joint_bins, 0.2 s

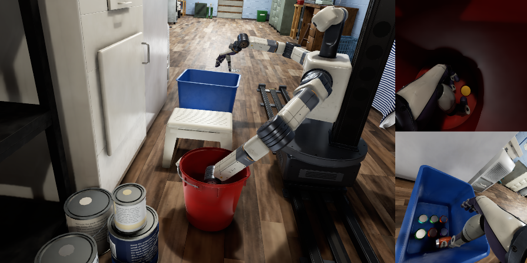R joints 94 61 -85 91 -118 70 -131, 651 -393 430, 6 -2 -100, 96 -28 7, 92, tips 15 -7 125, 21 100 126, 4 100 126, -12 100 122, -28 100 105. L joints 49 72 -100 76 115 -41 -40, 328 470 17, -54 1 -84, -72 52 47, 27, tips 16 -18 107, 16 -75 107, 6 -44 69, -10 -42 60, -22 -41 54. Torso joints 60. Base. Camera 92 1430 890, 33 -83 -45, -92 -39 5

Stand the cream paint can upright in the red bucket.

128 128 128 128 128 128 128 244 128 128 128 128 128 128 128 128 128 128 128 128 128 128 128 128 128 128 128 128 128 128 77 128 128 128 128 128 128 128 128 129 128 130 131 128 129 129 128 128 128 128
